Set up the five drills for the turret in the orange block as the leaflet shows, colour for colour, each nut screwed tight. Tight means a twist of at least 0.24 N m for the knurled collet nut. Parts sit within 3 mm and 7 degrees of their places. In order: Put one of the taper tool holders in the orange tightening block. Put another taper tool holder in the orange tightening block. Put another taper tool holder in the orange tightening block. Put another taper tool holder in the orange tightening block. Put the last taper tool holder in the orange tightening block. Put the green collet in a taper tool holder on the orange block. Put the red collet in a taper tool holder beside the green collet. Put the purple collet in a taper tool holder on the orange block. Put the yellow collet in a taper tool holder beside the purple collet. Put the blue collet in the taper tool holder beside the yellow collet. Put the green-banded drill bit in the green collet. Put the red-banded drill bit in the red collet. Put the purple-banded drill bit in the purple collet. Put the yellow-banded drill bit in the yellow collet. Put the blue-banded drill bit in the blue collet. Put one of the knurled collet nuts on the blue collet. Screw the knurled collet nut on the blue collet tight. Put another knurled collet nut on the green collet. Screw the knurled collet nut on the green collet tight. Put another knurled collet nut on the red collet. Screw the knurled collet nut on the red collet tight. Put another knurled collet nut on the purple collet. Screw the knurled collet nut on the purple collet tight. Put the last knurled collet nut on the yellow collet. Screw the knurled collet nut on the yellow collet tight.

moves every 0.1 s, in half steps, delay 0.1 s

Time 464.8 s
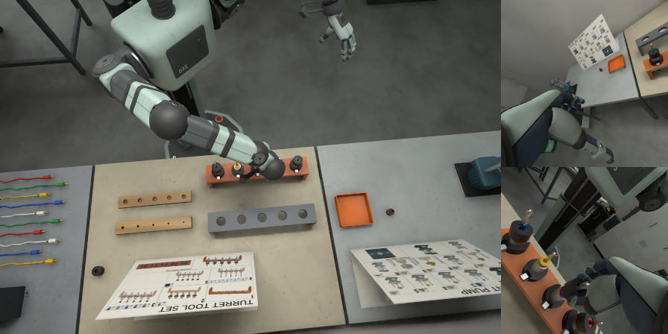C570 R506728337500600499480501598027t512518605i520558606m505557605r491536547e453644331 L566683415500600499430500571081t513510603i518411604m503411605r489410602e494604424

R497528503
R497514503501504498500
R499502502501520498500
R497500500501542498500e462514461
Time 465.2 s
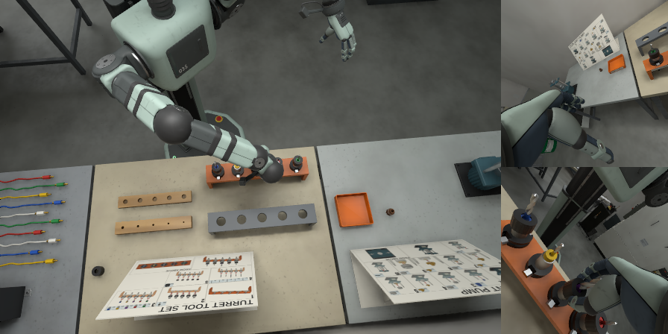C570 R506734337500600499482501598027t512518605i520558605m506557605r491536547e454648331 L566683415500600499430500571081t513510603i518411604m503411605r489410602e494604424

R497500500501570498500
R497500500500594500500
R498500499500606500500t503515496i500493498m499494498
R498498499500608500500e403530447
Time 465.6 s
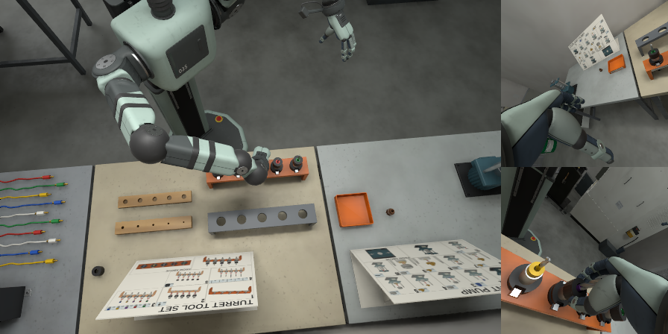C570 R506734337500600499536501593027t511518605i520558605m506557605r491536547e441651319 L566683415500600499430500571081t513510603i518411604m503411605r489410602e494604424

R498498499500608500500
R497498500500610500500
R497498500500610500500
R497500500500608500500
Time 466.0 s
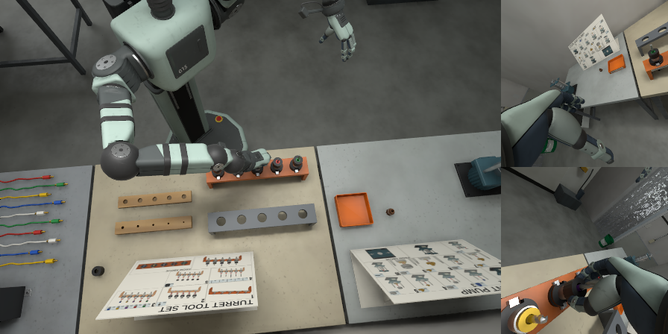C570 R506734336500600500591500541027t512518604i521558605m505558606r491536547e424655311 L566683415500600499430500571081t513510603i518411604m503411605r489410602e494604424

R499500502498608499500e527496508
R499498502498602499500e552496516
R499498502498578499500
R499498502500550500500
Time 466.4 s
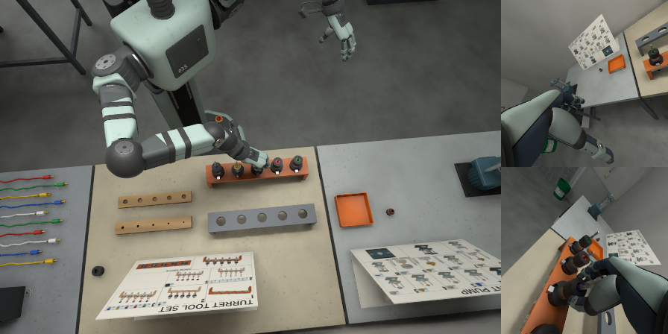C570 R505734336501600500595499469027t513519604i521558605m505558606r491536547e427654312 L566683415500600499430500571081t513510603i518411604m503411605r489410602e494604424

R499498502499534502500
R499498502499530502500e539498519
R499498502499532502500
R499498502500532500500
